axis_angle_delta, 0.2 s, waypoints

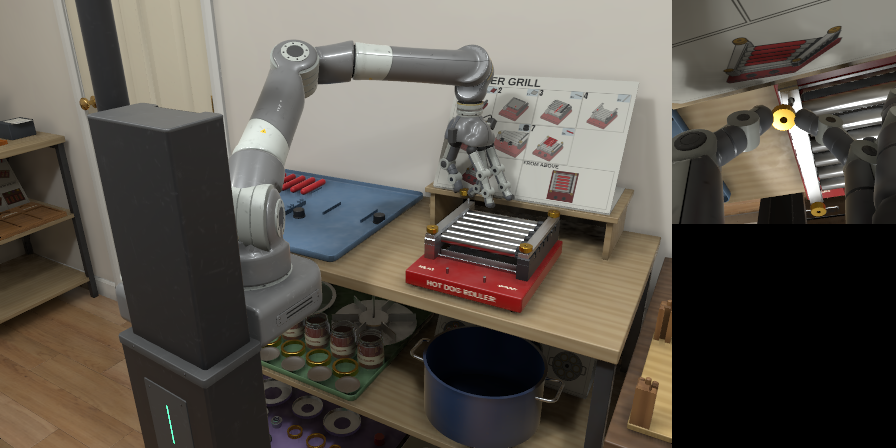R 642 -143 140, 0 1 -100, -23 -97 -1, 19, tips 0 -22 175, 30 103 173, 0 20 177, -30 95 176. Base. Camera -592 -725 620, 72 58 -39, 61 -79 -5

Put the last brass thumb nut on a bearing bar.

position: 0.5 -0.9 0.0; rotation: -0.64 -0.30 0.71 0.7; gripper: 0.5; thumb: 0.0 1.0 -0.3; index: 0.0 0.5 -0.3; middle: 0.0 -1.5 -0.6; ring: 0.0 0.0 0.0
base: 0.0 0.0 -0.1
